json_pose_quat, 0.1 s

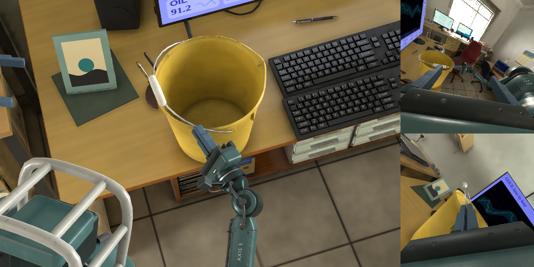R 521 30 279, 49 87 9, 31 -27 91, 3. L 342 355 520, 43 -89 -16, -85 -46 26, 110. Camera -103 -392 1662, 40 26 -88, 48 -88 -5
{"right": {"position": [0.521, 0.030, 0.279], "rotation": [0.038, 0.303, 0.603, 0.737], "gripper": 0.003}, "left": {"position": [0.342, 0.355, 0.520], "rotation": [0.413, 0.693, -0.314, 0.501], "gripper": 0.110}}

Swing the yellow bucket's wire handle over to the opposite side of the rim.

{"right": {"position": [0.524, 0.027, 0.287], "rotation": [0.004, 0.332, 0.578, 0.745], "gripper": 0.000}}
